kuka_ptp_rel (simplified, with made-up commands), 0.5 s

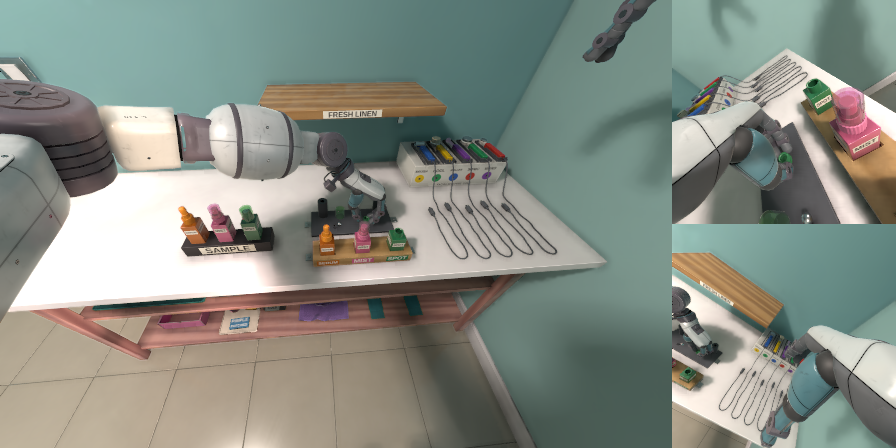R joints 46 108 15 115 102 -77 29, 556 -464 463, 0 0 -100, 100 0 0, 119, tips 21 -14 152, 30 130 154, 6 130 155. L joints 124 19 -110 86 118 -40 -37, 726 -148 33, 0 0 -100, 0 100 0, 14, tips 22 -43 152, 33 -77 154, 9 -76 153. Torso joints 405. Base. Head -5 45. Camera 227 -8 518, 70 -7 -71, -10 -100 0

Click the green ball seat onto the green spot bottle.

R: PTP_REL {A1 0.21, A2 0.07, A3 0.13, A4 -0.11, A5 0.17, A6 -0.16, A7 -0.08}
L: PTP_REL {A1 1.94, A2 0.19, A3 -0.01, A4 1.68, A5 0.15, A6 -0.15, A7 1.76}
L: GRIP(0.0)
L: SET_thumb({thumb_x -0.9, thumb_y -0.1, thumb_z 0.6})
L: SET_index({index_x -0.5, index_y 1.8, index_z 0.5})
L: SET_middle({middle_x 0.4, middle_y 2.0, middle_z 0.4})
SET_torso({t1 -2.0})
